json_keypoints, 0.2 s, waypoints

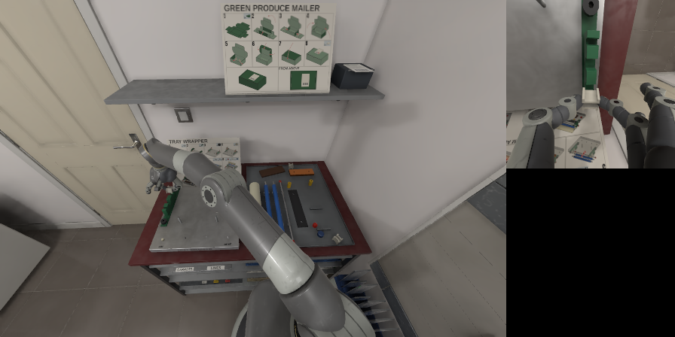R 542 658 130, 11 18 -98, -12 98 17, 22, tips 0 -24 175, 30 94 176, 0 21 177, -30 96 176. Base. Camera 22 166 816, 72 7 -69, 10 -99 0
{"arm": {"points": [529.0, 636.0, 247.0, 544.8, 636.9, 126.3, 539.9, 678.1, 133.2], "thumb": [0.0, -24.3, 175.3], "index": [30.3, 94.5, 176.3], "middle": [0.0, 21.1, 177.5], "ring": [-30.3, 95.5, 175.7]}, "base": [0.0, 0.0, 0.000]}

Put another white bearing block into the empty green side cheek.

{"arm": {"points": [529.4, 637.3, 242.6, 544.7, 646.1, 123.2, 541.4, 672.7, 127.8], "thumb": [0.0, -11.9, 171.3], "index": [30.3, 94.8, 176.3], "middle": [0.0, 2.5, 169.9], "ring": [-30.3, 95.2, 175.9]}}
